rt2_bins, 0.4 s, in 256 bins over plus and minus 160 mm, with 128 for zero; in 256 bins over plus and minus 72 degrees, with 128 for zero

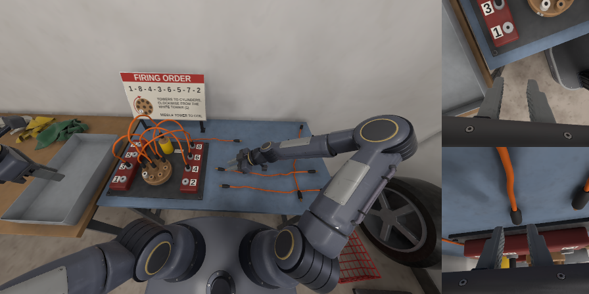R 419 -23 55, 8 72 -69, -99 11 1, 28. L 218 499 312, 18 -9 -98, -43 -90 0, 28. Base. Head 3 53. Camera 46 4 701, 60 3 -80, 5 -100 0

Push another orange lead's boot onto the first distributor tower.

0 129 144 115 132 127 130 191 128 128 128 128 128 128 190 128 128 128 128 128
